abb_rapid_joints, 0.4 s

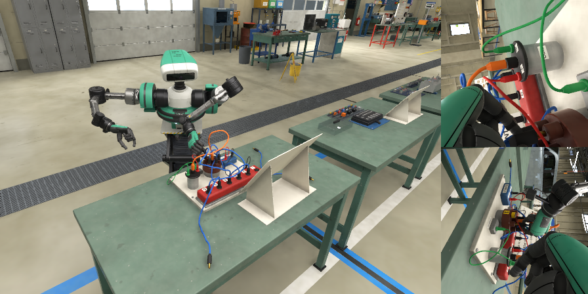R joints 46 95 -39 116 153 -52 -133, 466 -247 179, 66 40 -64, -42 90 12, 15, tips 15 26 124, 15 69 125, 6 43 74, -10 40 66, -21 39 59. L joints 137 22 -130 124 57 -89 66, 497 157 147, 22 77 -60, -96 29 2, 4, tips 15 -32 124, 16 -58 125, 7 -45 63, -10 -43 56, -22 -42 51. Torso joints 197. Base. Camera 1808 142 917, -87 7 -48, 6 100 4
T_ROB_R: MoveAbsJ [46.1,94.7,-39.3,115.5,153.0,-52.0,-133.0], vmax, fine, tool0;
T_ROB_R: g_MoveTo 15.2;
T_ROB_R: Set_thumb [14.9,25.9,124.0];
T_ROB_R: Set_index [14.8,68.8,125.5];
T_ROB_R: Set_middle [6.4,43.4,74.0];
T_ROB_R: Set_ring [-9.8,39.9,65.8];
T_ROB_R: Set_little [-21.4,39.1,59.3];
T_ROB_L: MoveAbsJ [137.5,22.1,-129.9,124.0,56.6,-89.5,65.9], vmax, fine, tool0;
T_ROB_L: g_MoveTo 4.1;
T_ROB_L: Set_thumb [14.9,-32.2,124.1];
T_ROB_L: Set_index [15.8,-57.6,125.4];
T_ROB_L: Set_middle [6.7,-44.9,62.8];
T_ROB_L: Set_ring [-10.4,-42.6,55.5];
T_ROB_L: Set_little [-22.0,-42.1,50.8];
Set_torso [197.4];
Set_base [0.0,0.0,0.0];

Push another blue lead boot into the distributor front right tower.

T_ROB_R: MoveAbsJ [46.1,94.7,-39.3,115.5,152.9,-52.0,-132.9], vmax, fine, tool0;
T_ROB_R: g_MoveTo 15.3;
T_ROB_R: Set_thumb [15.0,25.7,124.0];
T_ROB_R: Set_index [14.5,69.0,125.0];
T_ROB_R: Set_middle [6.3,44.1,73.6];
T_ROB_R: Set_ring [-9.9,39.9,65.4];
T_ROB_R: Set_little [-20.8,39.4,58.8];
T_ROB_L: MoveAbsJ [137.1,22.2,-130.3,124.3,56.1,-89.5,66.4], vmax, fine, tool0;
T_ROB_L: g_MoveTo 0.0;
T_ROB_L: Set_thumb [18.0,-46.3,120.0];
T_ROB_L: Set_index [17.9,-43.5,120.3];
T_ROB_L: Set_middle [6.7,-44.9,62.7];
T_ROB_L: Set_ring [-10.7,-42.7,55.4];
T_ROB_L: Set_little [-21.5,-42.0,51.1];
Set_base [-0.2,0.1,0.0];
